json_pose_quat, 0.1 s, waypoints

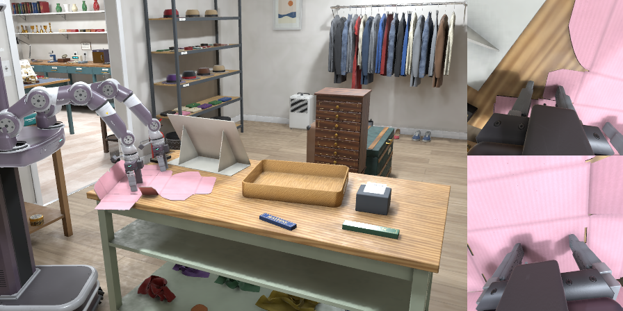R 522 -40 796, 10 0 -99, -1 -100 0, 94. L 607 193 797, 18 -10 -98, -1 -99 10, 46. Base. Camera 1036 -1930 1514, -3 95 -30, 100 3 -2
{"right": {"position": [0.522, -0.040, 0.796], "rotation": [0.000, 0.999, -0.004, 0.052], "gripper": 0.094}, "left": {"position": [0.607, 0.193, 0.797], "rotation": [0.050, 0.995, -0.002, 0.091], "gripper": 0.046}, "base": [0.000, 0.000, 0.000]}

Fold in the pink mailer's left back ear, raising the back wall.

{"right": {"position": [0.520, -0.041, 0.787], "rotation": [0.000, 0.999, 0.001, 0.047]}, "left": {"position": [0.623, 0.168, 0.796], "rotation": [0.057, 0.994, -0.032, 0.090]}}
